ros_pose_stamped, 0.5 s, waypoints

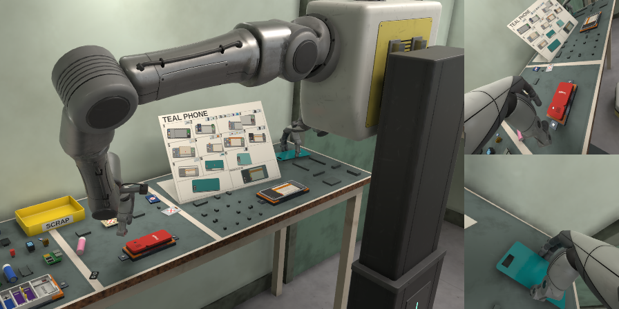R 624 -443 22, 1 0 -100, 97 -23 1, 64, tips 12 11 134, 26 91 136, 7 91 135, -11 43 72. L 396 444 96, -1 0 -100, -77 64 1, 20, tips 15 -25 122, 17 -76 124, 7 -47 80, -11 -43 71. Base. Camera -518 901 697, 69 -62 -37, -66 -75 2
right_pose: {position: {x: 0.6241, y: -0.4430, z: 0.0223}, orientation: {x: 0.785, y: 0.620, z: 0.005, w: 0.005}}
right_gripper: {position: 0.0637}
right_thumb: {thumb_x: 0.0121, thumb_y: 0.0110, thumb_z: 0.1339}
right_index: {index_x: 0.0256, index_y: 0.0911, index_z: 0.1357}
right_middle: {middle_x: 0.0066, middle_y: 0.0907, middle_z: 0.1349}
right_ring: {ring_x: -0.0107, ring_y: 0.0433, ring_z: 0.0717}
left_pose: {position: {x: 0.3958, y: 0.4439, z: 0.0960}, orientation: {x: 0.425, y: -0.905, z: -0.002, w: 0.003}}
left_gripper: {position: 0.0204}
left_thumb: {thumb_x: 0.0155, thumb_y: -0.0249, thumb_z: 0.1218}
left_index: {index_x: 0.0175, index_y: -0.0761, index_z: 0.1235}
left_middle: {middle_x: 0.0066, middle_y: -0.0468, middle_z: 0.0803}
left_ring: {ring_x: -0.0110, ring_y: -0.0434, ring_z: 0.0714}
base: {forward: 0.0000, left: 0.0000, turn_left: 0.000}

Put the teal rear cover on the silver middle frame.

right_pose: {position: {x: 0.6237, y: -0.4430, z: 0.0213}, orientation: {x: 0.784, y: 0.620, z: 0.005, w: 0.005}}
right_gripper: {position: 0.0577}
right_thumb: {thumb_x: 0.0133, thumb_y: 0.0174, thumb_z: 0.1338}
right_index: {index_x: 0.0257, index_y: 0.0909, index_z: 0.1357}
right_middle: {middle_x: 0.0066, middle_y: 0.0907, middle_z: 0.1359}
right_ring: {ring_x: -0.0107, ring_y: 0.0434, ring_z: 0.0719}
left_pose: {position: {x: 0.3956, y: 0.4442, z: 0.0968}, orientation: {x: 0.428, y: -0.904, z: -0.003, w: 0.002}}
left_thumb: {thumb_x: 0.0157, thumb_y: -0.0249, thumb_z: 0.1218}
left_index: {index_x: 0.0175, index_y: -0.0762, index_z: 0.1235}
left_middle: {middle_x: 0.0068, middle_y: -0.0468, middle_z: 0.0799}
left_ring: {ring_x: -0.0110, ring_y: -0.0435, ring_z: 0.0720}
base: {forward: 0.0003, left: 0.0000, turn_left: 0.000}
